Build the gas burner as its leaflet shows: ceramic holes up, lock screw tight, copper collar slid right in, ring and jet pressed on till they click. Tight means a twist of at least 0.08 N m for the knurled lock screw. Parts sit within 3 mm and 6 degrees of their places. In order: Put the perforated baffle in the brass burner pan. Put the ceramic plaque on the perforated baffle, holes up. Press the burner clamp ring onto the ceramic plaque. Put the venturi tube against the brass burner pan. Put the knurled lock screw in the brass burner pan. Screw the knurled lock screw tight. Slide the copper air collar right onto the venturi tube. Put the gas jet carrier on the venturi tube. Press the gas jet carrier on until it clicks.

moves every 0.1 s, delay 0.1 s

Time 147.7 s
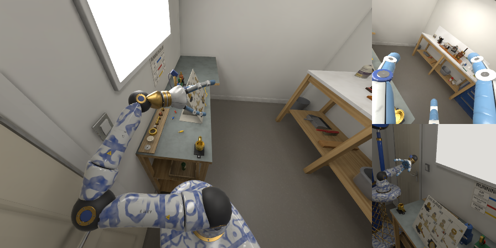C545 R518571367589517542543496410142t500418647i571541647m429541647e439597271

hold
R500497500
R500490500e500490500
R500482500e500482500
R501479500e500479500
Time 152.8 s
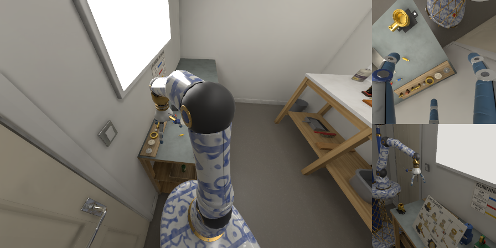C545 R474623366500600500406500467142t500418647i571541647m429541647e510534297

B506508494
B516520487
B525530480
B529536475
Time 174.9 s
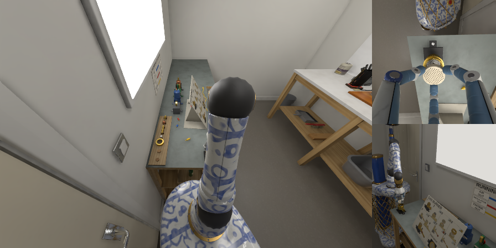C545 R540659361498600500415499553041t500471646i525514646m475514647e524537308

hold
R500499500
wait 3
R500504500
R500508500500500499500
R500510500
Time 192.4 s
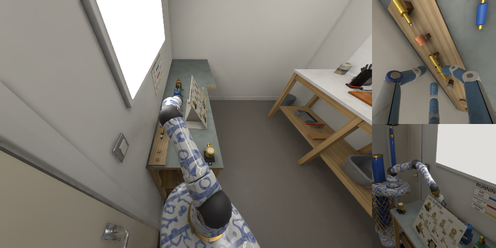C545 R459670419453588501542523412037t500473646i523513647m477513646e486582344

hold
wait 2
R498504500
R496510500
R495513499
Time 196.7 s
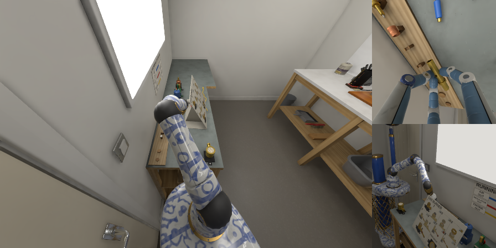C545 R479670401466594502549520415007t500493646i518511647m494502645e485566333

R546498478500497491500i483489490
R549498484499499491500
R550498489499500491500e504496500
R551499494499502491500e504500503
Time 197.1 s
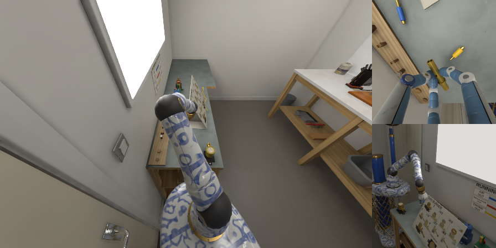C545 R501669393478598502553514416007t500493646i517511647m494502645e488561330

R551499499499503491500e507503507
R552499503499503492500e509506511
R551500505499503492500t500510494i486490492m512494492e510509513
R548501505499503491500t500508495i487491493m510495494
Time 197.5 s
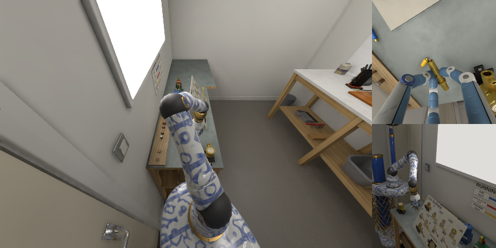C545 R521669393488599501551507414007t500493646i517511647m494502645e493563335

R541504503499503492500t500510494i486490492m512494492
R531510501500502495500t500509495i487491493m510495494
R519514498500501497500t500508496i488492494m510496495
R508513497t500509495i486491492m511495493
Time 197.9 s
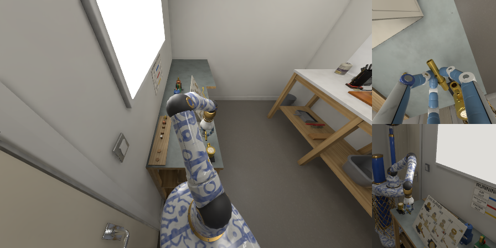C546 R538672394497600500548502412007t500492646i518510647m494502645e496567339

R502509497t500508496i488492494m510496495
R500504498
hold
Rm510496494
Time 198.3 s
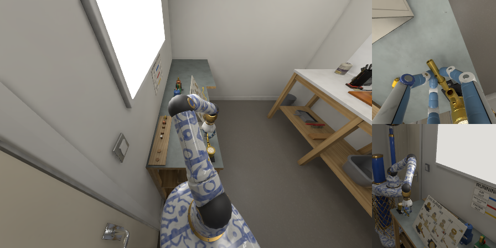C545 R539675393498600500548501412007t500492646i518510647m494502645e496568340

hold
hold
hold
hold
R501500497498498500500
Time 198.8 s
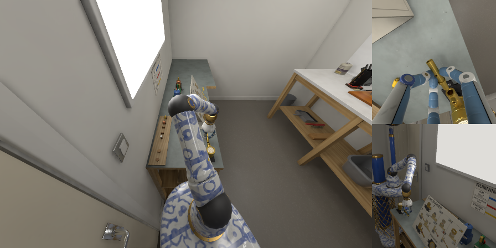C545 R539675393498600500548501412007t500492646i518510647m494502645e496568340

R501500493496497500500
R501500492496497500500
R501499493497498500500
R500499494
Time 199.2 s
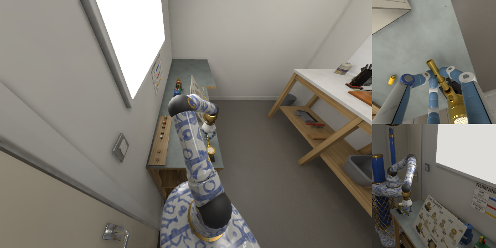C545 R539675390498600496551497414007t500492646i518510647m494502645e496568340

R500500494
hold
hold
hold
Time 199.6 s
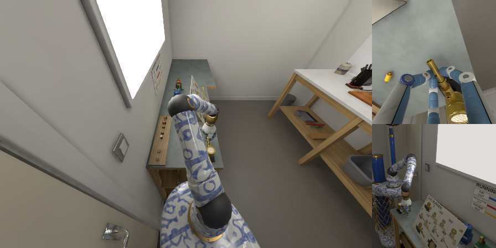C545 R539675388498600495551496414007t500492646i518510647m494502645e496567340

hold
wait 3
R500499497
R500500494
R500500493
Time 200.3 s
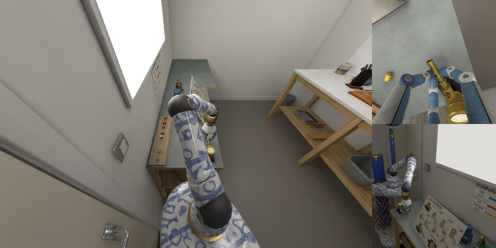C546 R539675388498600495551497414007t500492646i518510647m494502645e496567339

R500500492
R500499492
R500499494
R500500497
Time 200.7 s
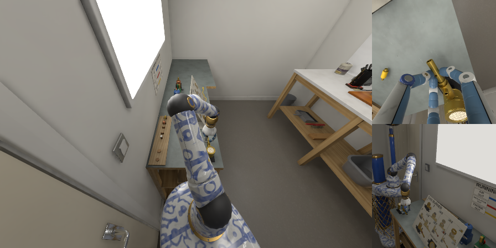C545 R539675384498600495551497414007t500492646i518510647m494502645e496565338

hold
Ri487493494
hold
Rt500509495i486492493m510496494
Rt500511494i485491492m512495492
Rt500512493i482490491m514493491
hold
R500500500t500509495i486493493m511495493
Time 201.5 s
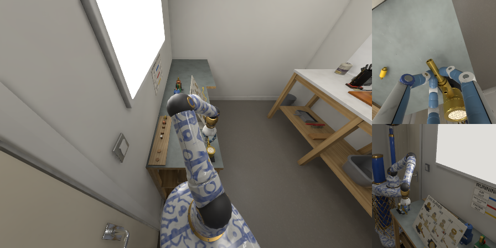C546 R539676384498600495551496414007t500492646i518510647m494502645e496565338

Rt500503499i495497498m504498498
Rt500499500i501500500m499500500
Rt500499500i501500500m499501500
Rt500498500i501501500m499501500
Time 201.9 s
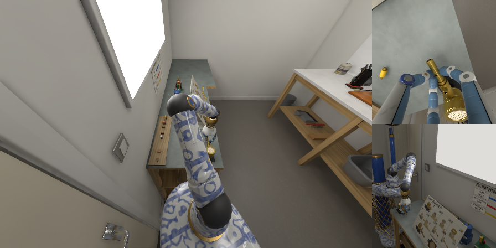C545 R539676384498600495551496414010t500490647i520511647m492502645e496565338

Rt500498500i502501500m498502500
Rt500493499i504503499m494504500
Rt500487500i508505500m488508501
Rt500489500i505503500
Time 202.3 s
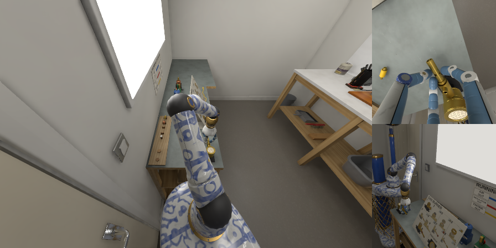C545 R539676384498600495551496414027t500481646i525514647m485507646e496565338

Ri502501500m493506501
Ri498499499
Ri497498499
Ri496498500
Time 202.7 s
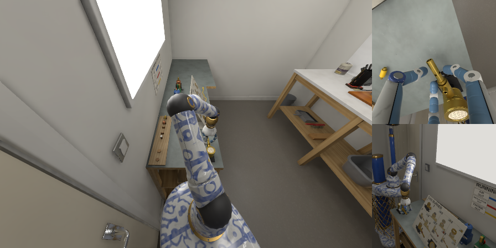C545 R539676384498600495551496414033t500477646i525514646m480511646e496565338

Ri496498500
hold
R500499500t500498500i499500500m498501500
R500494500
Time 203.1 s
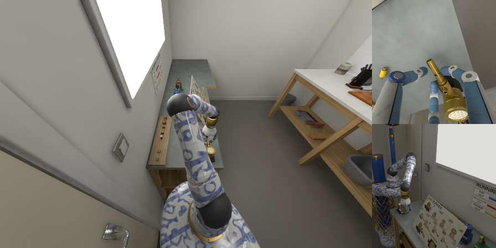C545 R539675384498600495551496414031t500476646i521512646m480512646e496565338

R499486501
R495476501501499500500
R489470502503495500500
R485477502505480499500
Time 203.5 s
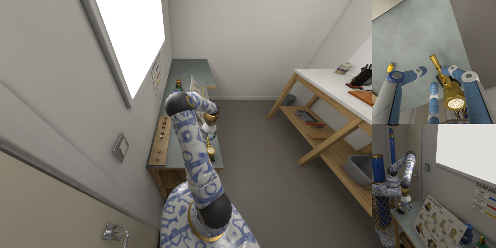C545 R536665385499600498558499418034t500475646i521512646m478513646e495559332

R481487503507464499500
R477494504509456498500
R475497503511455497500
R472499503511456496500
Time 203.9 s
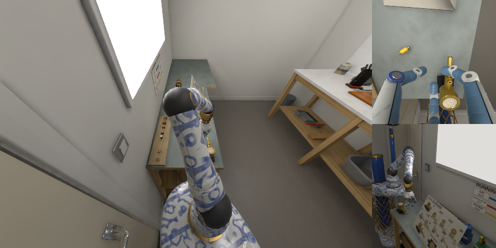C545 R525662387500599513596504472034t500475646i521513646m478513646e497550323

R471500503511456494500
R471501504510456493500
R471501504508456493500
R472501504506456492500
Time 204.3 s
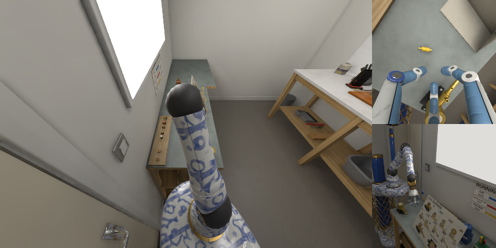C545 R514663389498597524595494530034t500475646i521513646m478513646e501545317

R472500504505456492500
R471500504503457491500
R472501505503457491500
R471501505503457491500
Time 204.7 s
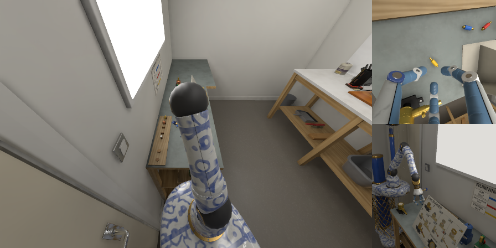C545 R501663391494596527553480582034t500475646i521513646m478513646e502544317

R471501505503457490500
R471501505504457490500
R470502505504457490500
R470502505503457490500e494506506
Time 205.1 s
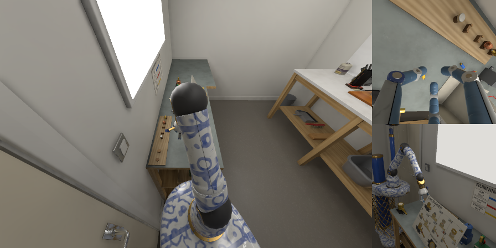C545 R487664394491596527487472595034t500475646i521513646m478513646e502546319

R470502505501457489500
R470502505499457489500
R471501505497457489500
R470501506495457490500
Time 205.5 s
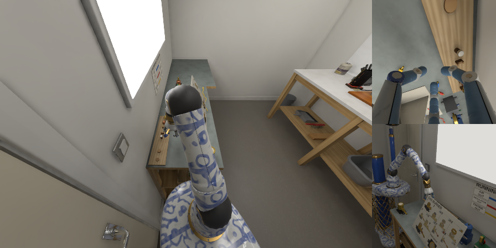C545 R472664396492598518421483559034t500475646i521513646m478513646e498550324

R470502506494457490500
R472503506493456491500
R474503505492456492500
R477505505493462495500
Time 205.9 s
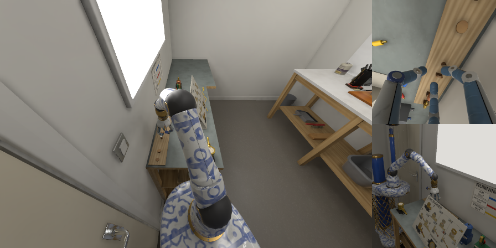C545 R462665398498600505400497505034t500475646i521513646m478513646e495560333

R480508504496471497500
R487510502498484499500
R493511501
R497507500
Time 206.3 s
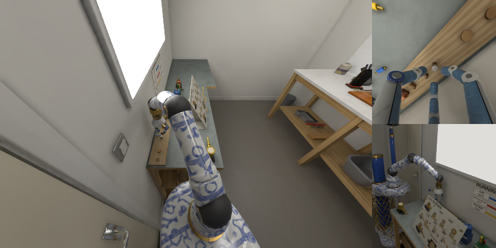C545 R456670399500600500403500477034t500475646i521513646m478513646e492568338

hold
hold
R500499500500500500500
hold
hold
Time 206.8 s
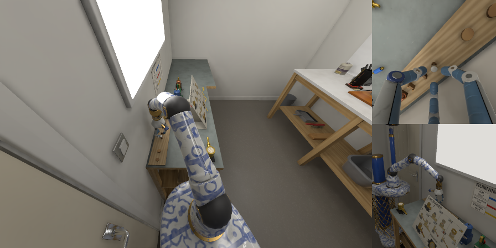C545 R455670399500600500403500477034t500475646i521513646m478513646e492568338

hold
R500505500
R500510500
R500512500
R500513500
